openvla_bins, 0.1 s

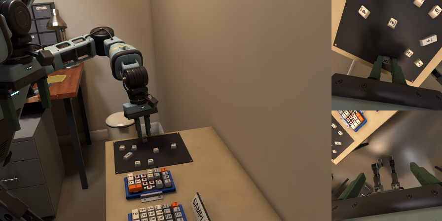R -306 6 694, 6 91 40, -21 40 -89, 110. L -78 84 1103, 11 94 31, -89 23 -38, 22. Base. Camera 546, -6 -91 -40

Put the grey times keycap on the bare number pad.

128 128 128 128 128 128 255 128 132 130 128 127 128 51 128 128 128
